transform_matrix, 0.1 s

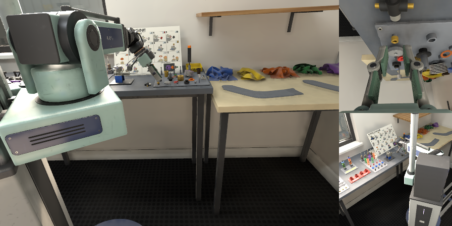R 443 354 894, 47 -25 -85, 48 88 0, 24. Base. Camera 68 -543 1161, 39 81 -44, 89 -45 -5
matrix: -0.743 0.480 0.467 0.443 0.408 0.877 -0.252 0.354 -0.531 0.004 -0.848 0.894; gripper: 0.024
base: 0.000 0.000 0.000

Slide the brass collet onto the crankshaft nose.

matrix: -0.744 0.479 0.467 0.442 0.407 0.878 -0.251 0.353 -0.530 0.003 -0.848 0.889
